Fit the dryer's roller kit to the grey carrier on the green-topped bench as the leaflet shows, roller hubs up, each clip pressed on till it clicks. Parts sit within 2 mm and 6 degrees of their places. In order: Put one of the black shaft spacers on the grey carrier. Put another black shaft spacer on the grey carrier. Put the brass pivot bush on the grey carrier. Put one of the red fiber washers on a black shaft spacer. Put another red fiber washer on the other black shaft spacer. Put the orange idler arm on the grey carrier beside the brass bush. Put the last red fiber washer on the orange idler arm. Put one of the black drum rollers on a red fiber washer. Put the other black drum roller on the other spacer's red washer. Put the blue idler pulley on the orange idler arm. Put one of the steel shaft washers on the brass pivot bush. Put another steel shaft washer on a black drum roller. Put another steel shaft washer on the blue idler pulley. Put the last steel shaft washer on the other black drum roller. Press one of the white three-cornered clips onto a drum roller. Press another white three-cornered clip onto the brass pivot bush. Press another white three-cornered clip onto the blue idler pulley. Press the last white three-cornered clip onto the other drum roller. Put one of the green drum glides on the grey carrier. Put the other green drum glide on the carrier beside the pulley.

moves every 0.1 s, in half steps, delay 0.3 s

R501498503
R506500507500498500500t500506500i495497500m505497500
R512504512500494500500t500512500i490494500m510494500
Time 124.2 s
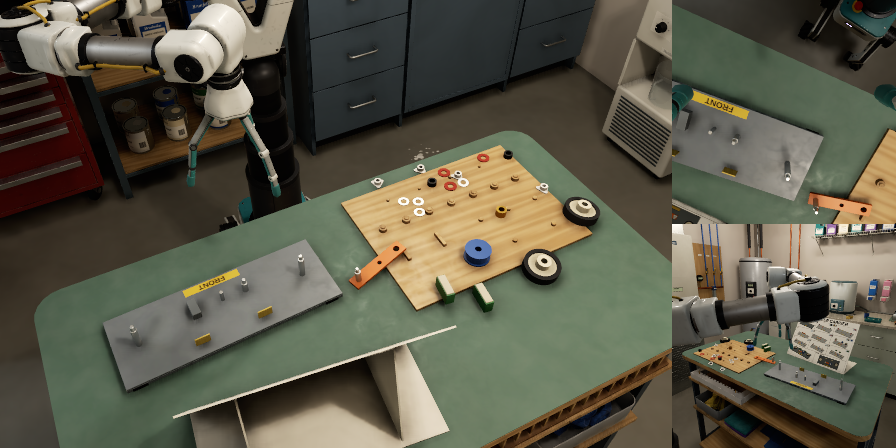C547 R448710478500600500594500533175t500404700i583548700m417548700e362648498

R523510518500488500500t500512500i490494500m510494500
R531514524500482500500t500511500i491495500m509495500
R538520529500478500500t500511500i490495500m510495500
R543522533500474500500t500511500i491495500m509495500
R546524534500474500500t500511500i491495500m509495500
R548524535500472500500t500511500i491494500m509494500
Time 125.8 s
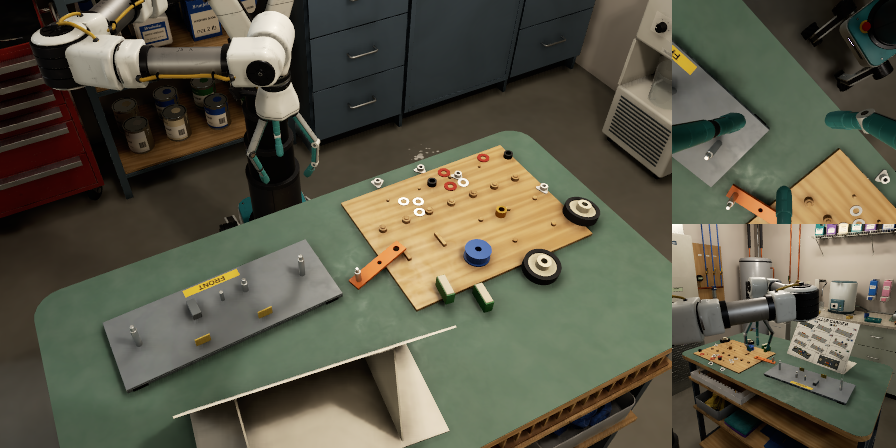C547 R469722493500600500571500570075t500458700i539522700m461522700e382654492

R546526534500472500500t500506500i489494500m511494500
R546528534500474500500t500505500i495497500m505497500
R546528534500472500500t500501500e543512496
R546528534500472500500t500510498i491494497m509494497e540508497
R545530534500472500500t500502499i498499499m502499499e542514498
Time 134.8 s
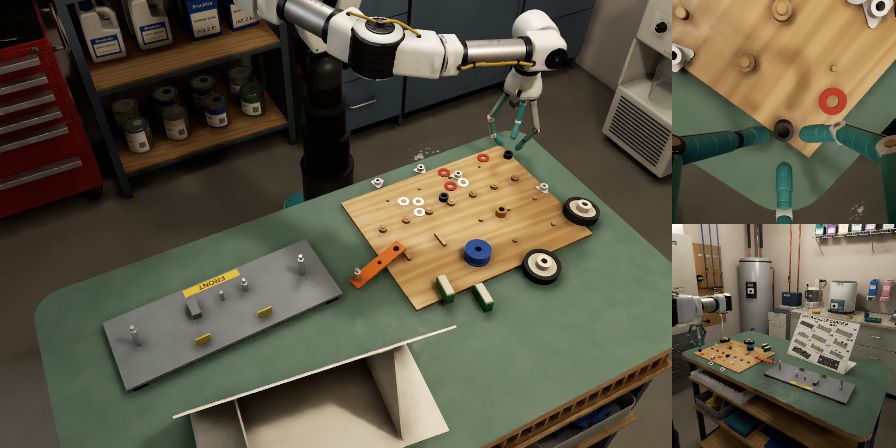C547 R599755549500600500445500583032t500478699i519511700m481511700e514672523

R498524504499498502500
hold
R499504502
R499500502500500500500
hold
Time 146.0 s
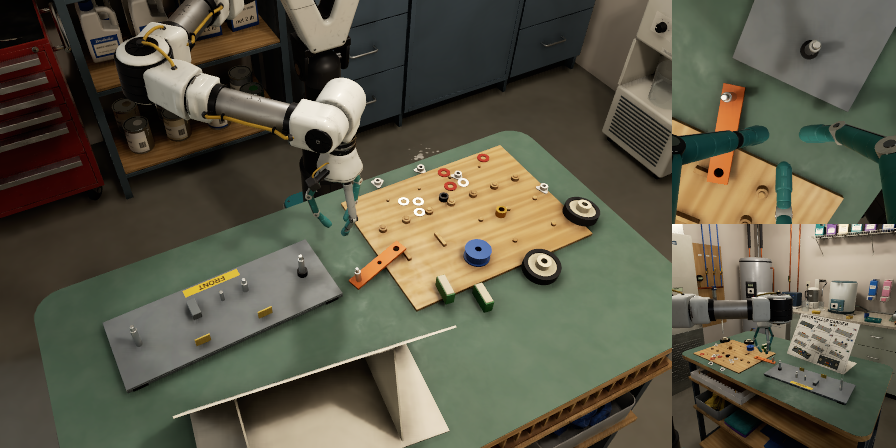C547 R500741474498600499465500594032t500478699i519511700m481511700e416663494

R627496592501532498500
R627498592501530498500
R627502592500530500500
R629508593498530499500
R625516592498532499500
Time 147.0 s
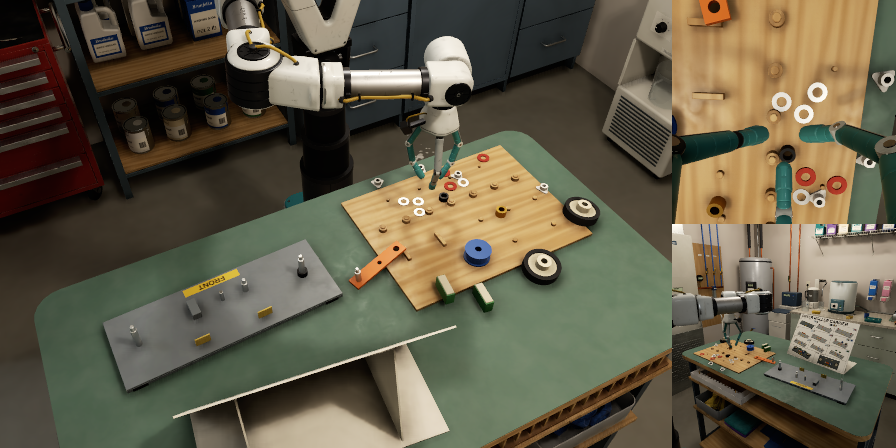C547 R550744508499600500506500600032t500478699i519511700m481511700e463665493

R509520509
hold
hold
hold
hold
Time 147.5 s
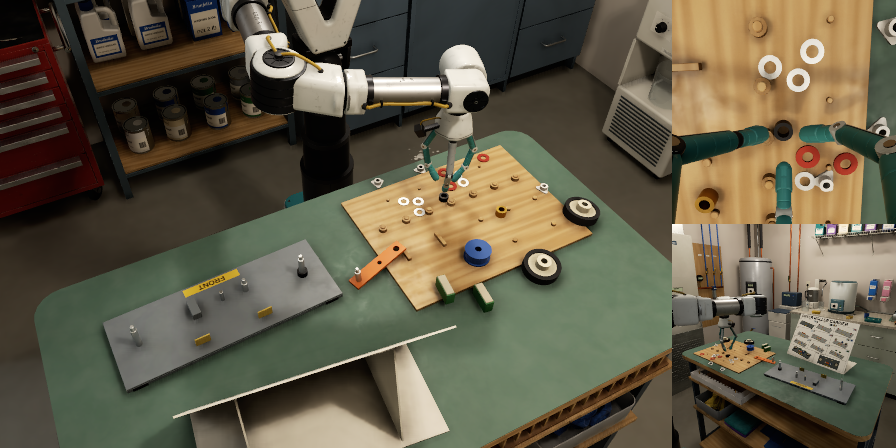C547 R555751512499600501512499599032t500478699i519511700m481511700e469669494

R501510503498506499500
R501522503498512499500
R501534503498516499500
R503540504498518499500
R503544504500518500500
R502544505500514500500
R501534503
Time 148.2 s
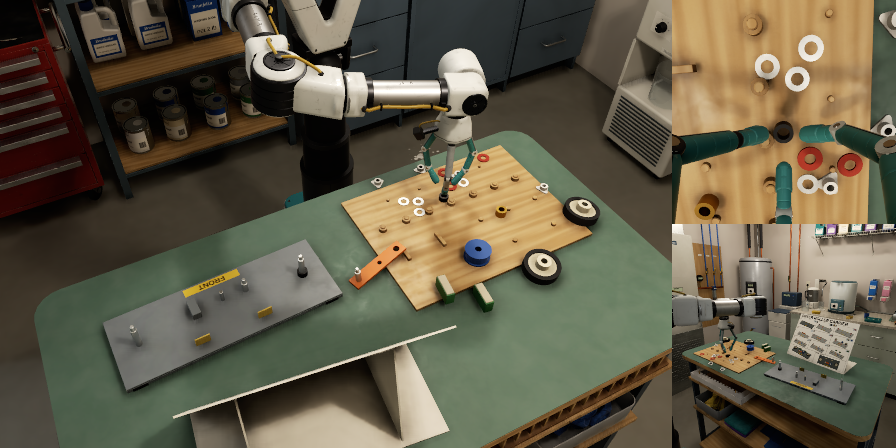C547 R555755512500600500517500598032t500478699i519511700m481511700e469672494

R501522503
hold
R501504503
hold
hold
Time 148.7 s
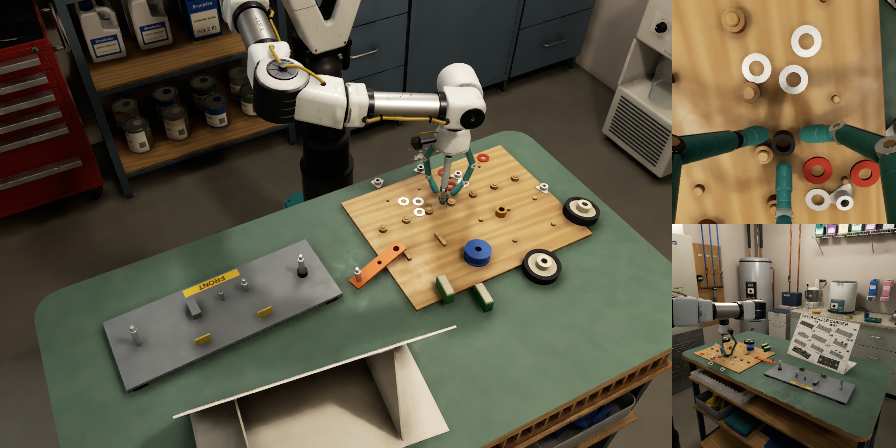C547 R555762513500600500525500597032t500478699i519511700m481511700e470675495

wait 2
Rt500502500i497498500m503499500
Rt500505500i495497500m504498500
Rm504497500
Rt500505500i495497500m504497500
Rt500505500i495497500m504497500
Ri495497500m505498500
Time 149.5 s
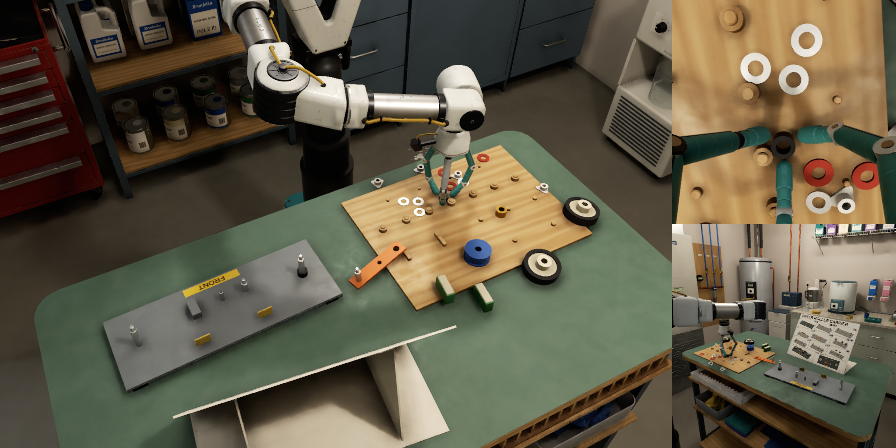C547 R555763513500600500525500597027t500480699i517510700m483510700e470676495

Rt500502499i496498498m504498498
Rt500506498i491495496m509495496
Rt500509496i487492494m513493494
Ri488493495m512493495
hold
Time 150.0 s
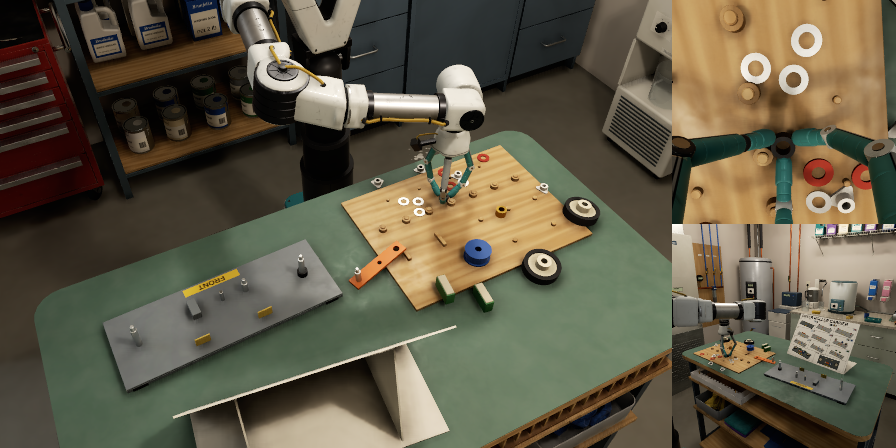C547 R555763512500600500525500597017t500485699i512507700m486508699e469675495

Rt500508498
hold
hold
R501476503e501482498
R499450502
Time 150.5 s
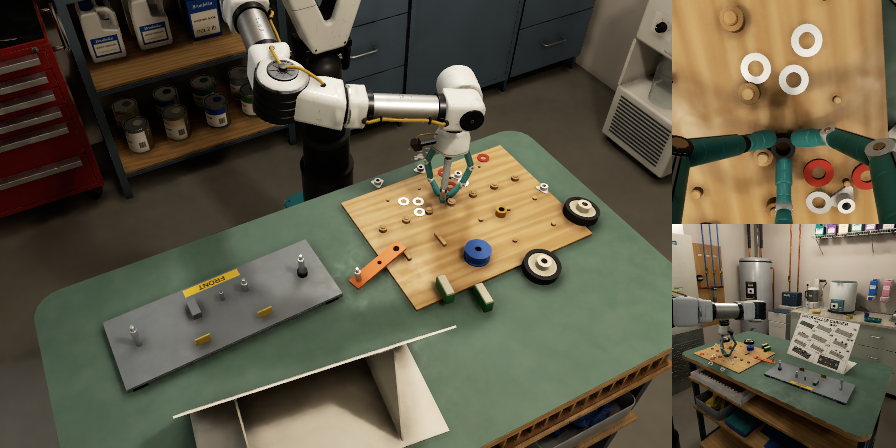C547 R555763512500600500525500597016t500485699i512507699m487507699e469675495

R490418497
R474400488
R447398471
R421408452
R397430439
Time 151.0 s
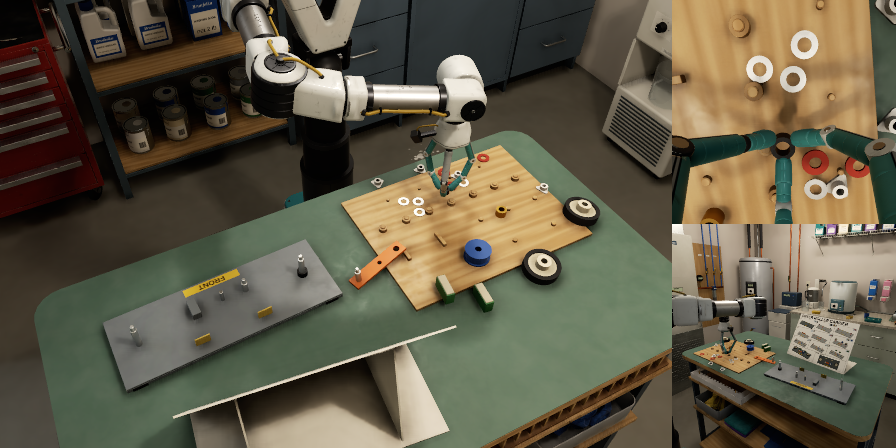C547 R554753512500600500525500597016t500485699i512507699m487507699e468669494

R384450429i488495496
R377472426
R375484425
R373492424
R373496424
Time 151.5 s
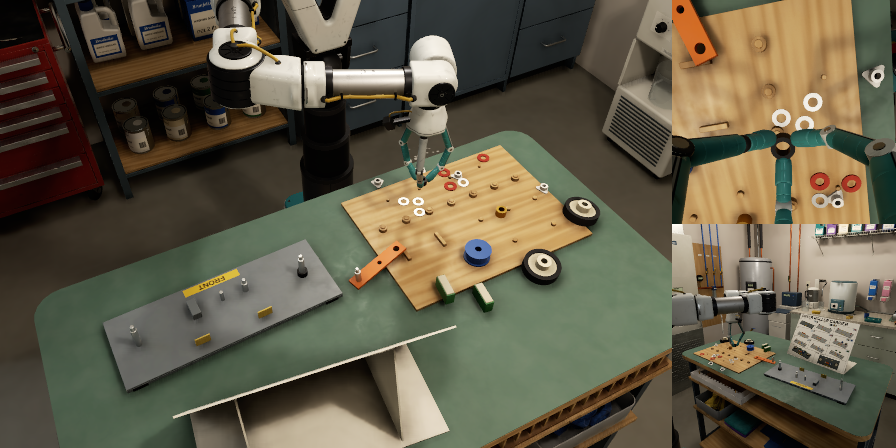C547 R537740501501600500525500597016t500485699i512507699m487507699e452663491

R371498423e376496519
R371498423
R373498424
R373498424
R373498424
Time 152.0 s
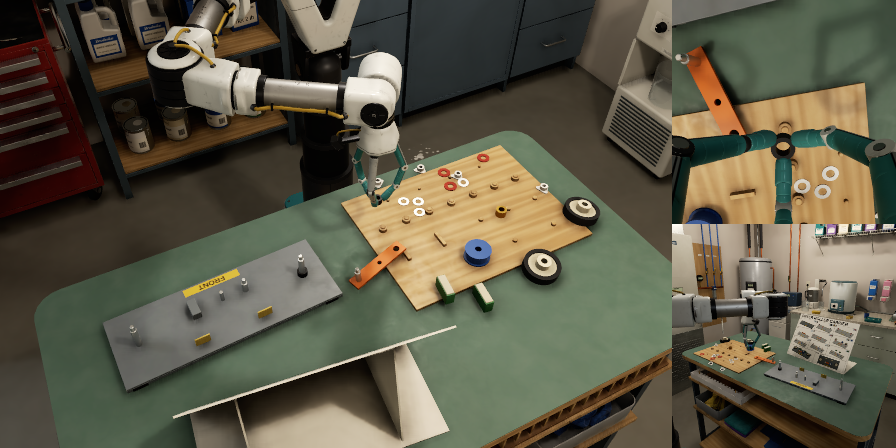C547 R512739486501600500525500597016t500486699i511507699m486507699e426662492

R371498423
R371498423
R371498423
R371498423
R371496423e433496539
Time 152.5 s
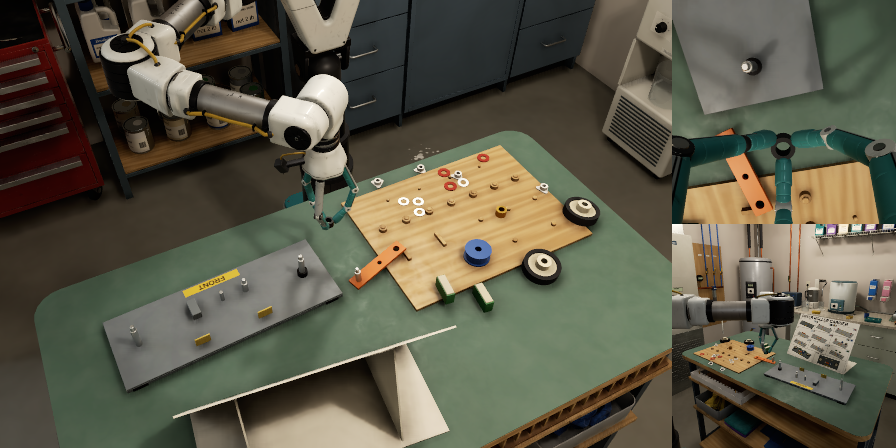C547 R484739468501600500525500597016t500486699i511507699m486507699e401663500

R370496424
R373496424
R373496424
R371498423
R371498423
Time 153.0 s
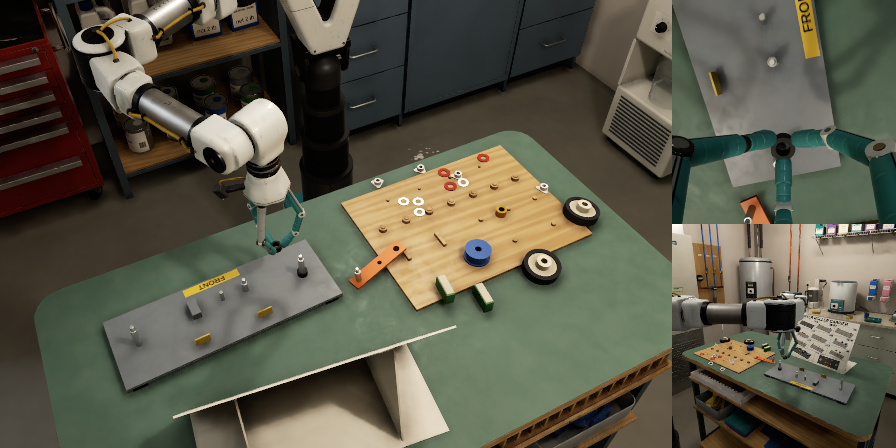C547 R458739453501600500524500597016t500486699i511507699m486507699e388663507

R371498423
R371496423499502502500
R373496424e500498500
R373496424e513498489
R375496425499500502500e522498485
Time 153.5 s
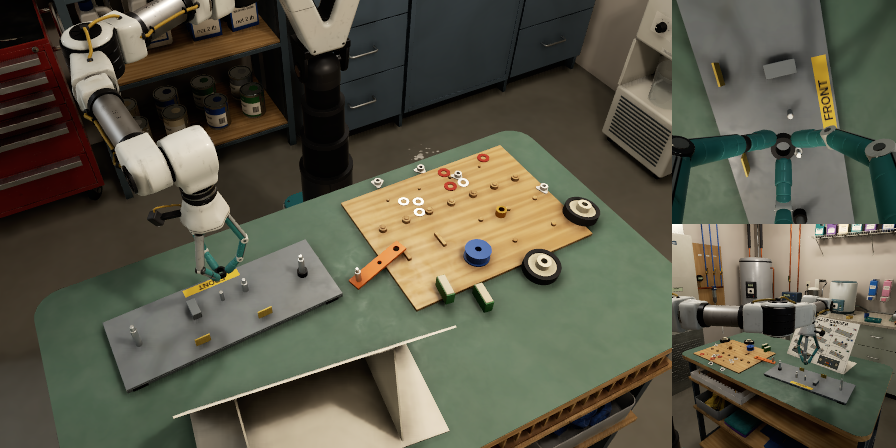C547 R435739438501600501525499597016t500486699i511507699m486507699e383663511

R383496431
R394498440
R413498450
R434496462
R458496477
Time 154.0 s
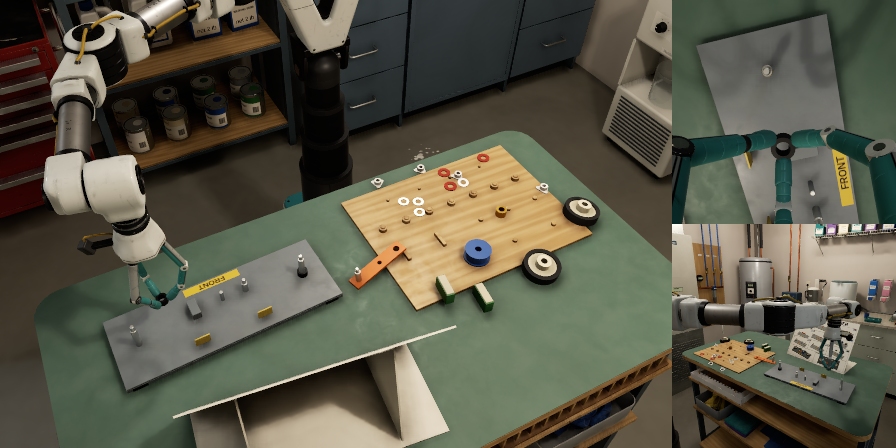C547 R410739423500600501525498597016t500486699i511507699m486507699e385663509

hold
hold
hold
hold
hold
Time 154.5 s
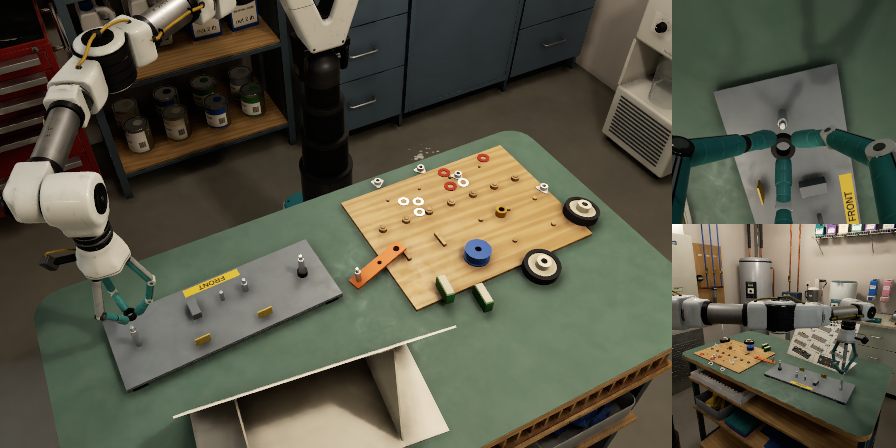C547 R399739416500600501525499597016t500486699i511507699m486507699e390663506

R498506504
R494518503497500501500
R494528503
R494532503
R498528504
R500524504
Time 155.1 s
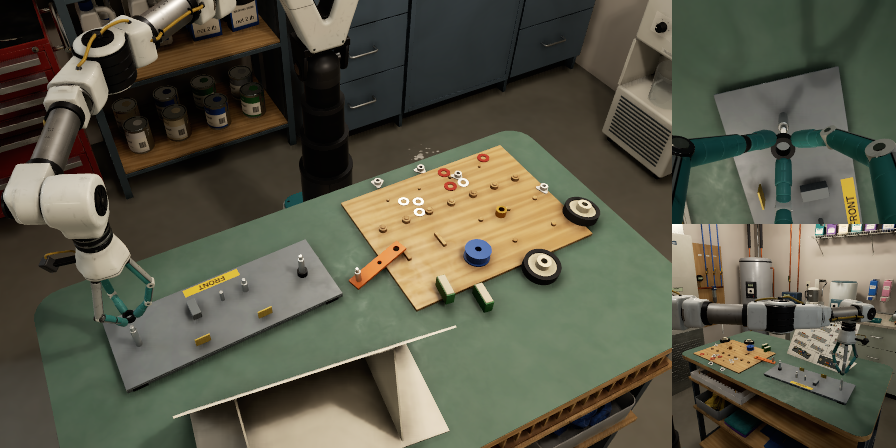C547 R399741416500600500525500597016t500486699i511507699m486507699e390664506

R502520505
R502518505
R501516503
R503518504
R503522504m513494496
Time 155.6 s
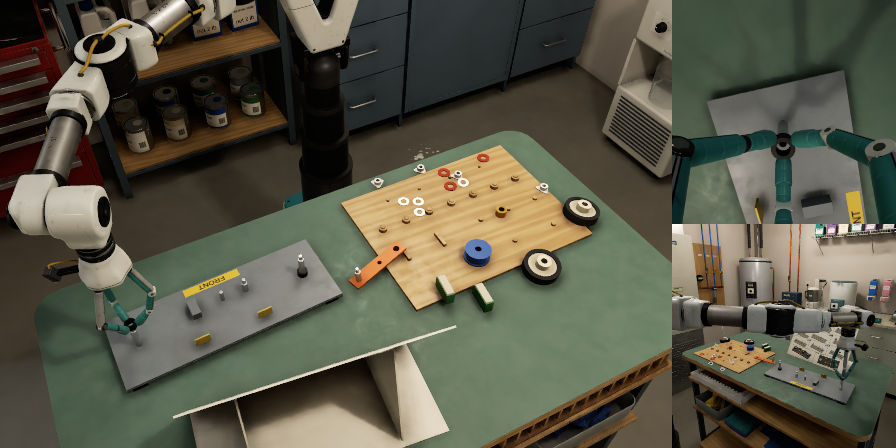C547 R398747416499600500525500597016t500486699i511507699m486507699e390666506

R502526505
R502530505
R502536505m514493495
R503540504
R503538504
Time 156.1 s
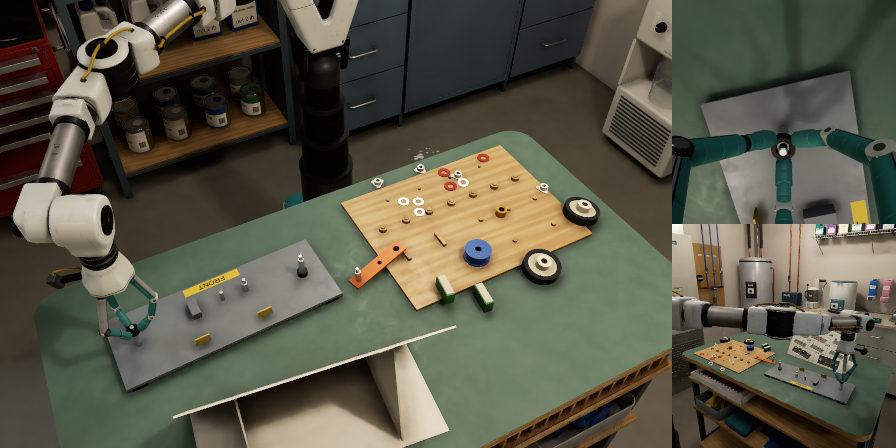C547 R398753416499600500525500597016t500486699i511507699m486508699e391669506

R503532504
R500524504
hold
hold
hold
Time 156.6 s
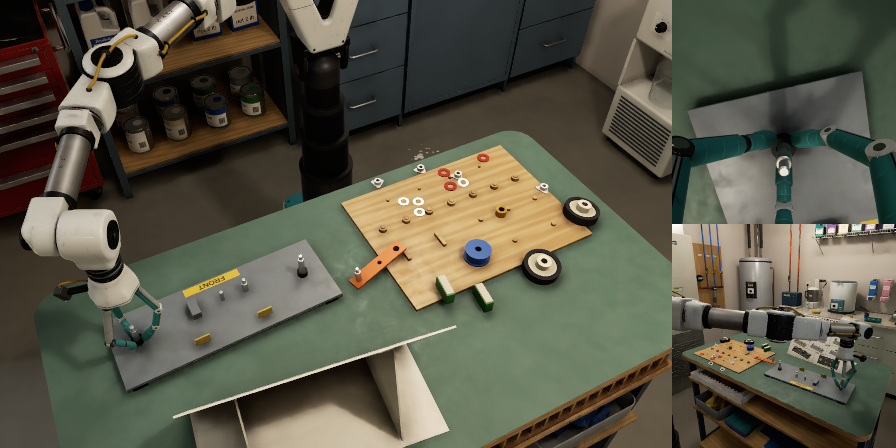C547 R398760416500600500525500597016t500486699i511507699m487508699e392672505

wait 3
R502496505
hold
hold
Rt500505498i492496497m510495496
Rt500502499i497499499m503498499
Rt500499500i501500500m499500500
Rt500499500i501501500m499501500
R502494505t500498500i501501500m499501500
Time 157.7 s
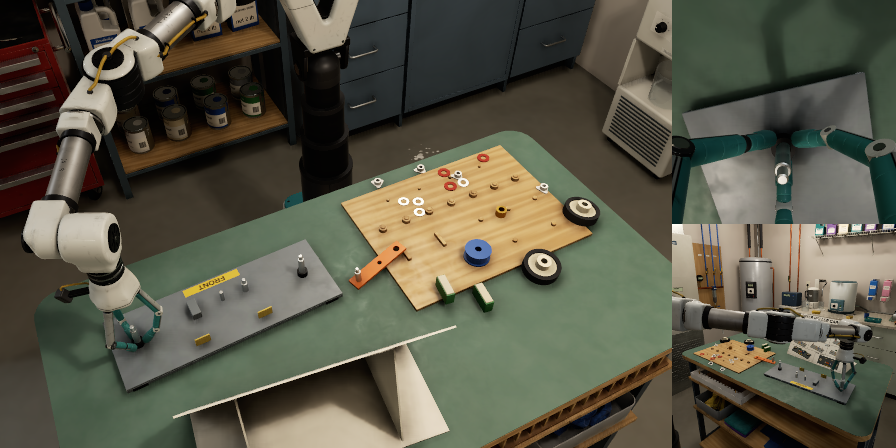C547 R398761416499600500525500597016t500486699i512507699m487508699e392672505

Rt500498500i502501500m498501500
Rt500494500i506503500m496503500
R502496505i506503500m496503500
Rt500496501m497502500
Rt500498501i502501500
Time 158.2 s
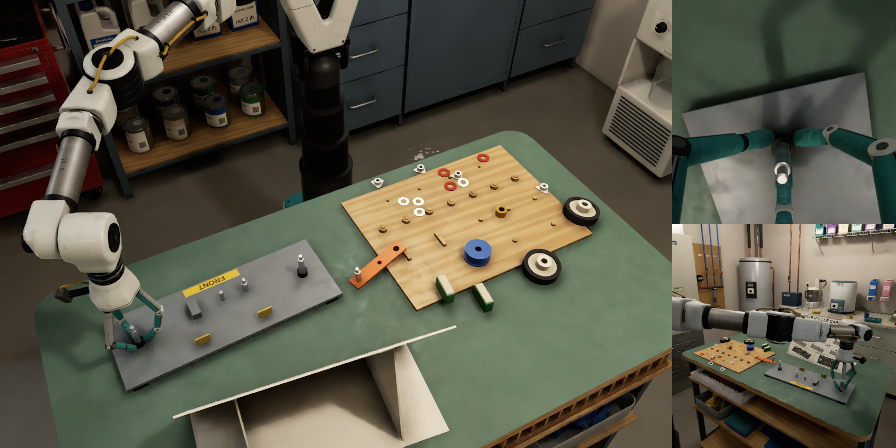C547 R398761416499600500525500597021t500483699i514509699m484509699e392672505

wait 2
R502490505
R502472505
R503448504
R506416506500498500500
R517398511500496500500
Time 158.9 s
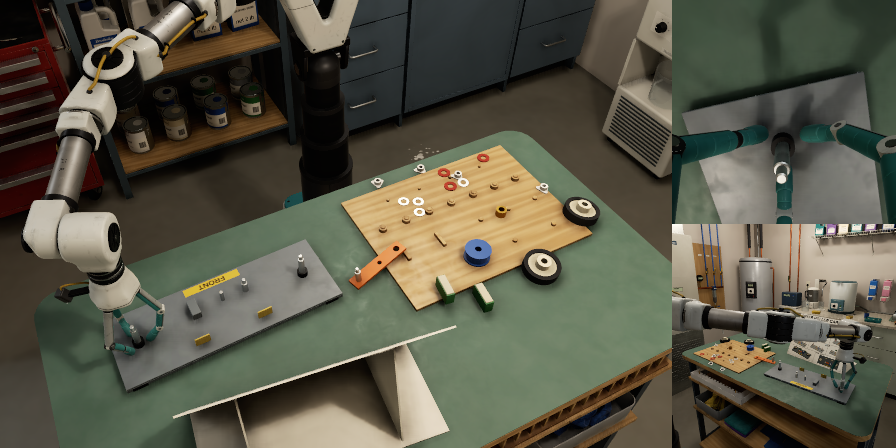C547 R398761416499600500525500597033t500477700i520512700m480512700e392672505

R552402526500490500500
R588422544500486500500
R619450558502482501500
R634470564502480501500e489486508
R641484568502478501500
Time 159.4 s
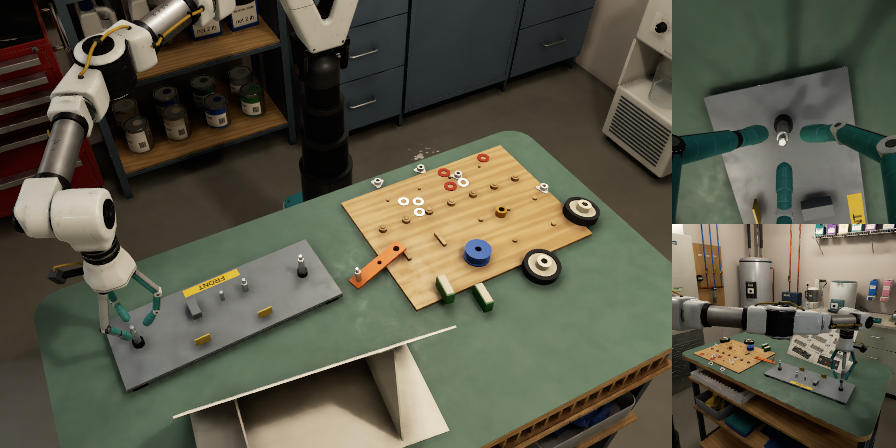C547 R402745418500600499522501598033t500477700i520512700m480512700e387665508

R642490569500478500500
R642494569501478498500
R642496569501480498500
R642498569503480499500
R643498567503480499500
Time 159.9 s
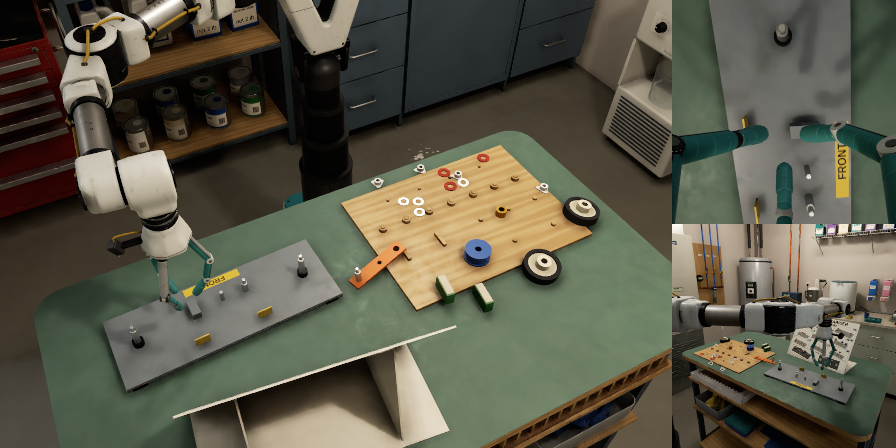C547 R428740429499600499508501600033t500477700i520512700m480512700e386663509

R642496566501478498500
R641496568501478498500e550498471
R641496568501478498500e558496468
R642496569501480498500
R642498569500480500500
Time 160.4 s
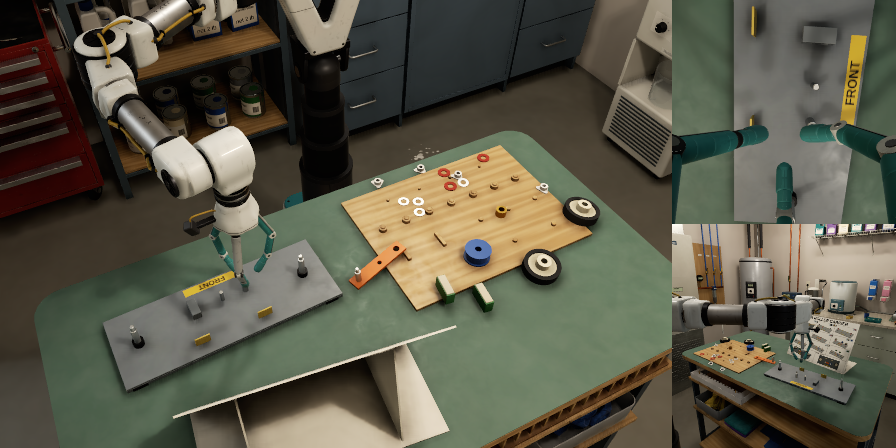C547 R453741441499600499496501600033t500477700i520512700m480512700e392663505

R642500569500478500500
R642498566500478500500
R642496566501478498500
R642496566501480498500e596500470
R641496568501480498500e599498474
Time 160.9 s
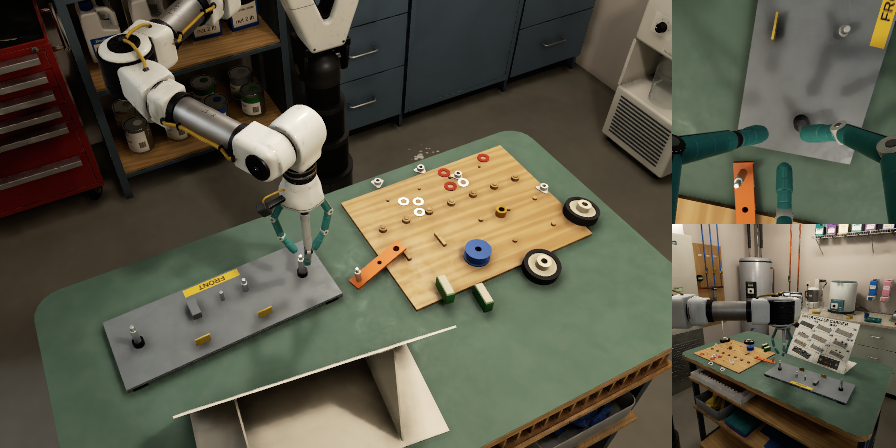C547 R484741455499600499480500598033t500477700i520512700m480512700e408663497

R641498568500480500500
R642496566500478500500
R642498566500478500500
R642496566500478500500
R641498568501480498500
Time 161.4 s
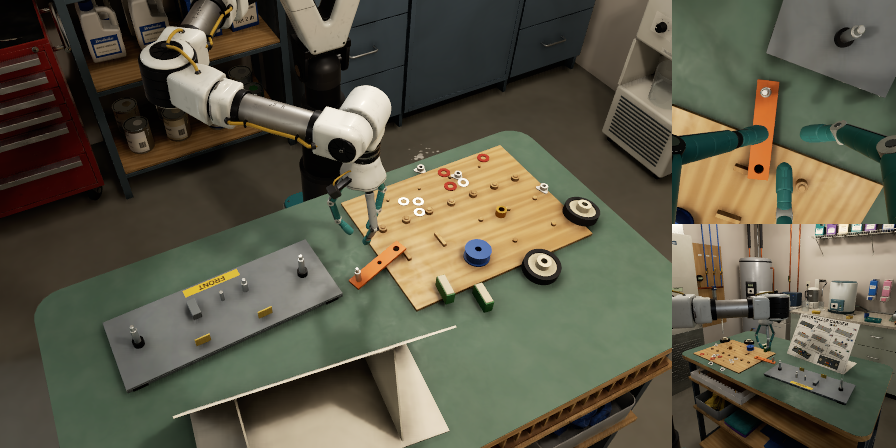C547 R509740466499600500467500594033t500477700i520512700m480512700e425663492

R641498568499480497500
R641498568499480497500
R641498568498478499500
R643498567498478499500
R643500567498478499500
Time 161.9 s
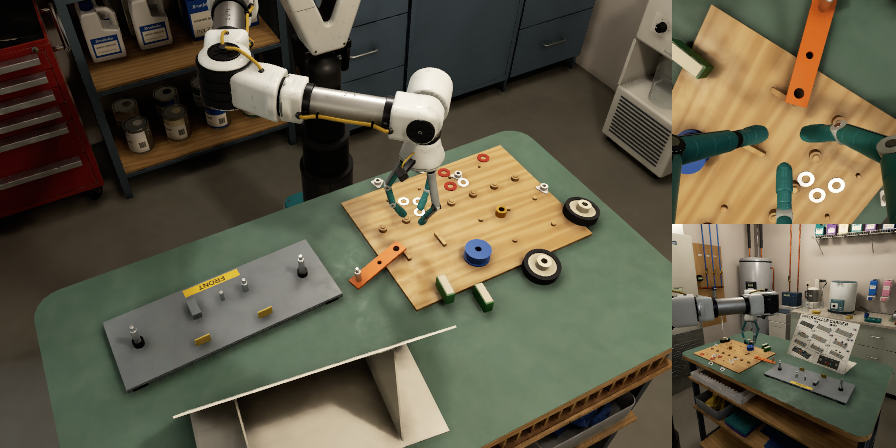C547 R537740478499600500454499589033t500477700i520512700m480512700e450663491

R641506568498480499500
R637514566500480500500
R624528561499482497500
R606538551499484497500
R577548538
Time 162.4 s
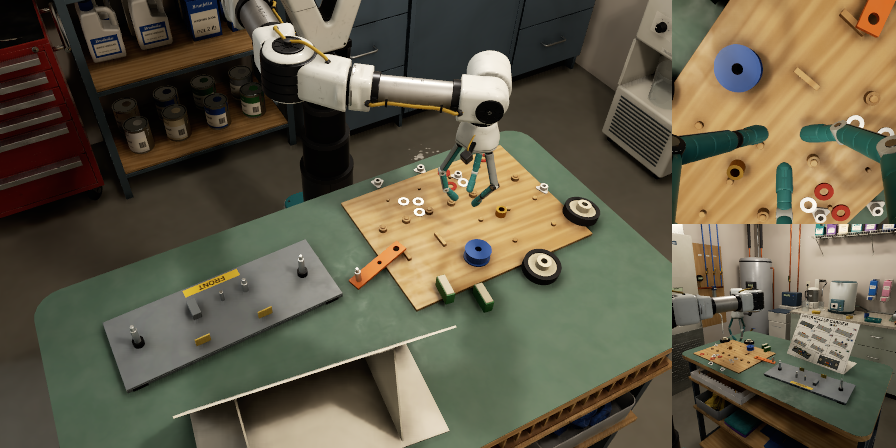C547 R568741492499600500440500580033t500477700i520512700m480512700e483665499

R548548524
R525536513
hold
hold
hold
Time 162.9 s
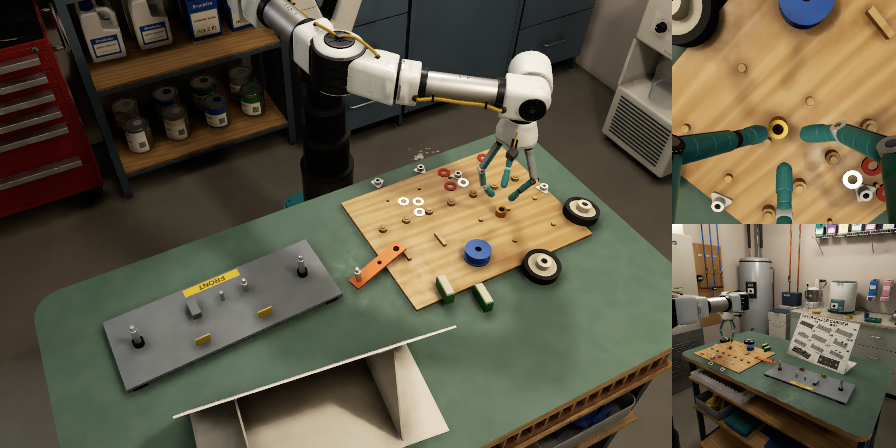C547 R585748500500600500434500575033t500477700i520512700m480512700e497669507

R501500503
hold
hold
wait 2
R499500502
hold
